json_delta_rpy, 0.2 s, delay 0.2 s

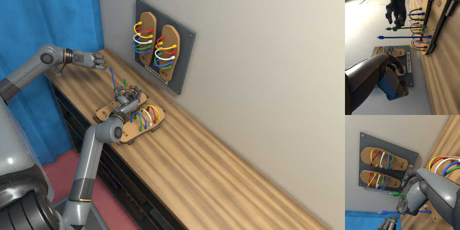R 513 136 175, 31 92 24, 92 -23 -32, 15, tips 17 25 107, 26 68 109, 6 44 75, -13 41 67. L 526 363 132, 84 16 -51, -36 88 -30, 8, tips 17 -29 107, 25 -64 109, 6 -44 75, -13 -40 66. Base. Camera 166 -424 779, 51 42 -75, 75 -65 15

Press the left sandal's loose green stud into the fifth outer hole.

{"right": {"position": {"x": 0.0, "y": 0.9, "z": 0.0}}}
